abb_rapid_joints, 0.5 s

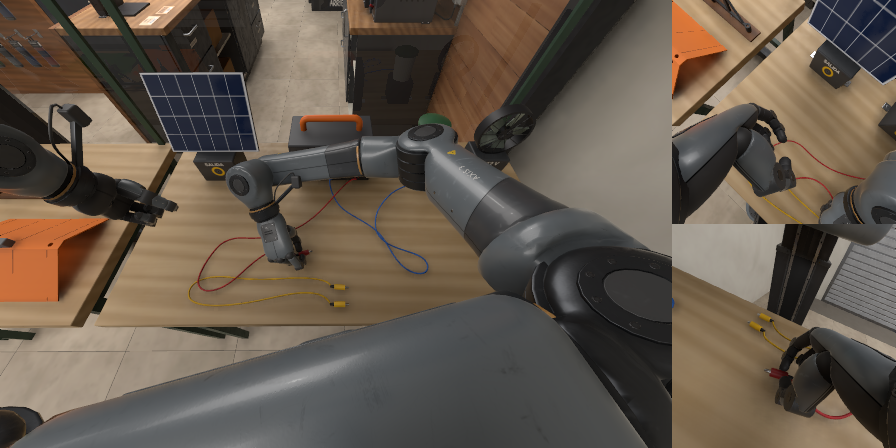R joints 73 22 -85 73 -72 98 81, 366 14 18, -1 -35 -94, -99 16 -5, 0, tips 17 35 108, 25 58 109, 6 45 64, -14 43 57. L joints 48 106 -54 118 -70 61 -92, 451 234 174, -10 -72 -68, -47 -57 67, 11, tips 17 -27 108, 26 -66 109, 6 -44 75, -13 -40 67. Torso joints 658. Base. Head -14 58. Camera 117 -16 548, 51 -13 -85, -24 -97 0
T_ROB_R: MoveAbsJ [72.7,21.7,-85.5,73.5,-71.7,97.7,81.4], vmax, fine, tool0;
T_ROB_R: g_MoveTo 0.0;
T_ROB_R: Set_thumb [16.7,35.4,107.6];
T_ROB_R: Set_index [24.9,57.8,109.4];
T_ROB_R: Set_middle [5.6,44.8,63.9];
T_ROB_R: Set_ring [-13.6,43.1,57.0];
T_ROB_L: MoveAbsJ [47.6,105.6,-53.5,117.6,-70.5,60.6,-91.7], vmax, fine, tool0;
T_ROB_L: g_MoveTo 10.8;
T_ROB_L: Set_thumb [17.3,-27.4,107.5];
T_ROB_L: Set_index [25.7,-65.8,108.6];
T_ROB_L: Set_middle [5.6,-43.7,74.6];
T_ROB_L: Set_ring [-13.1,-40.2,66.6];
Set_torso [657.6];
Set_base [0.0,0.0,0.0];
Set_head [-14.0,58.3];

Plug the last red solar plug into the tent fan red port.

T_ROB_R: MoveAbsJ [71.8,20.3,-86.7,71.2,-72.7,96.8,79.6], vmax, fine, tool0;
T_ROB_R: Set_thumb [19.8,52.2,98.4];
T_ROB_R: Set_index [23.9,42.3,99.4];
T_ROB_R: Set_middle [5.6,44.8,63.8];
T_ROB_R: Set_ring [-13.5,43.1,56.9];
T_ROB_L: MoveAbsJ [47.6,105.5,-53.6,117.5,-70.5,60.7,-91.7], vmax, fine, tool0;
T_ROB_L: g_MoveTo 10.5;
T_ROB_L: Set_thumb [16.8,-27.2,107.5];
T_ROB_L: Set_index [25.4,-66.0,108.6];
T_ROB_L: Set_middle [5.6,-43.7,74.7];
T_ROB_L: Set_ring [-13.1,-40.2,66.7];
